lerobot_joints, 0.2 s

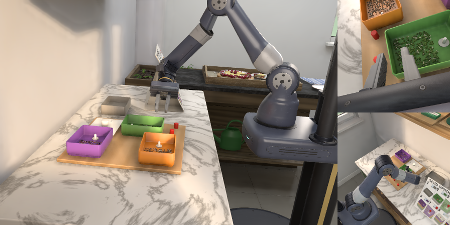R joints 20 51 88 54 74 41, 505 24 97, 4 82 -58, 100 -5 0, 26. Torso joints 469. Base. Camera 441 1132 466, 3 -95 -33, -100 -5 7
{"j1.pos": 20.0, "j2.pos": 50.9, "j3.pos": 87.6, "j4.pos": 54.2, "j5.pos": 74.3, "j6.pos": 40.9, "grip.pos": 23, "t1.pos": 469.3, "forward.pos": 0.0, "left.pos": 0.0, "turn_left.pos": 0.0}

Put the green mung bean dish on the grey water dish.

{"j1.pos": 20.0, "j2.pos": 50.9, "j3.pos": 87.8, "j4.pos": 54.2, "j5.pos": 74.2, "j6.pos": 40.8, "grip.pos": 23, "t1.pos": 469.3, "forward.pos": 0.0, "left.pos": 0.1, "turn_left.pos": 0.0}
